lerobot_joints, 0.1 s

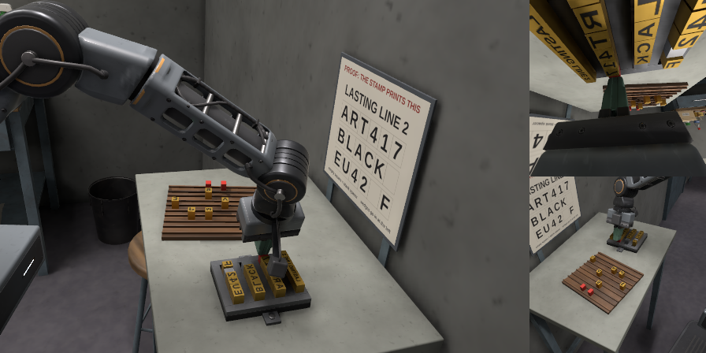R joints -4 44 80 26 62 -114, 585 110 911, -7 38 -92, -97 -24 -2, 0. Torso joints 477. Camera 512 -533 1369, 9 89 -45, 99 -6 8
{"j1.pos": -4.0, "j2.pos": 43.6, "j3.pos": 80.5, "j4.pos": 26.1, "j5.pos": 61.6, "j6.pos": -113.7, "grip.pos": 0, "t1.pos": 476.7}

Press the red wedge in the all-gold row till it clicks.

{"j1.pos": -4.2, "j2.pos": 43.1, "j3.pos": 80.5, "j4.pos": 26.1, "j5.pos": 61.9, "j6.pos": -113.3, "grip.pos": 24, "t1.pos": 476.8}
